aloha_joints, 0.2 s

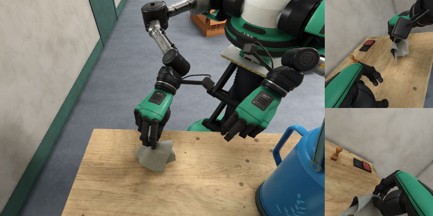R joints 91 20 -85 86 31 -52 65, 652 77 1020, 41 18 -90, 84 30 44, 0, tips 17 42 123, 23 56 125, 6 54 124, -10 43 56, -22 42 51. L joints 68 72 -52 135 55 -76 70, 467 190 1022, 12 -19 -97, -99 -12 -10, 38, tips 15 -21 124, 24 -73 125, 6 -74 125, -10 -40 66, -21 -39 59. Torso joints 245. Camera 799 320 1464, -41 -53 -74, -75 65 -5
[1.185, 1.250, -0.913, 2.349, 0.967, -1.327, 1.229, 0.39, 0.015, -0.021, 0.124, 0.024, -0.073, 0.125, 0.006, -0.074, 0.125, -0.010, -0.040, 0.066, -0.021, -0.039, 0.059, 1.595, 0.344, -1.490, 1.502, 0.548, -0.904, 1.137, 0.00, 0.017, 0.042, 0.123, 0.023, 0.056, 0.125, 0.006, 0.054, 0.124, -0.010, 0.043, 0.056, -0.022, 0.042, 0.051, 0.245]

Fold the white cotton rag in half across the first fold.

[1.186, 1.248, -0.913, 2.349, 0.966, -1.329, 1.230, 0.40, 0.015, -0.020, 0.124, 0.024, -0.073, 0.125, 0.006, -0.074, 0.125, -0.010, -0.040, 0.066, -0.021, -0.039, 0.059, 1.491, 0.389, -1.490, 1.589, 0.210, -0.874, 1.322, 0.00, 0.017, 0.052, 0.119, 0.022, 0.050, 0.123, 0.006, 0.049, 0.122, -0.010, 0.043, 0.055, -0.022, 0.042, 0.051, 0.245]
